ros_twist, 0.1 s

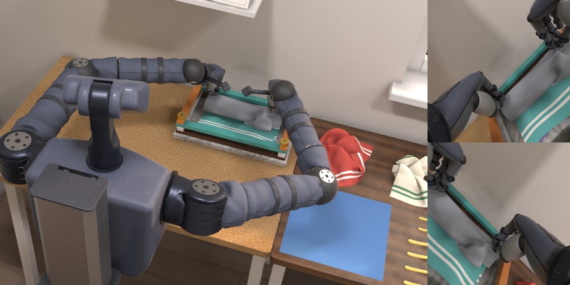R 690 -276 885, 22 0 -97, 95 22 22, 0, tips 15 33 122, 21 45 124, 5 44 124, -13 47 122, -28 49 110. L 687 -88 885, 22 0 -98, -95 24 -21, 0, tips 14 -40 122, 21 -46 124, 2 -46 125, -13 -47 122, -28 -49 110. Base. Camera -839 -427 2144, 71 15 -69, 28 -96 8

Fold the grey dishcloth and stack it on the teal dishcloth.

right_twist: {linear: {x: 0.058, y: 0.001, z: 0.011}, angular: {x: 0.02, y: -0.18, z: 0.00}}
right_gripper: {position: 0.000}
right_thumb: {thumb_x: 0.000, thumb_y: 0.000, thumb_z: 0.000}
right_index: {index_x: 0.000, index_y: 0.000, index_z: 0.000}
right_middle: {middle_x: 0.000, middle_y: 0.000, middle_z: 0.000}
right_ring: {ring_x: 0.000, ring_y: 0.000, ring_z: 0.000}
right_little: {little_x: 0.000, little_y: 0.000, little_z: 0.000}
left_twist: {linear: {x: 0.058, y: 0.001, z: 0.010}, angular: {x: 0.01, y: -0.18, z: 0.00}}
left_gripper: {position: 0.000}
left_thumb: {thumb_x: 0.000, thumb_y: 0.000, thumb_z: 0.000}
left_index: {index_x: 0.000, index_y: 0.000, index_z: 0.000}
left_middle: {middle_x: 0.000, middle_y: 0.000, middle_z: 0.000}
left_ring: {ring_x: 0.000, ring_y: 0.000, ring_z: 0.000}
left_little: {little_x: 0.000, little_y: 0.000, little_z: 0.000}
cmd_vel: {linear: {x: 0.000, y: 0.000}, angular: {z: 0.00}}
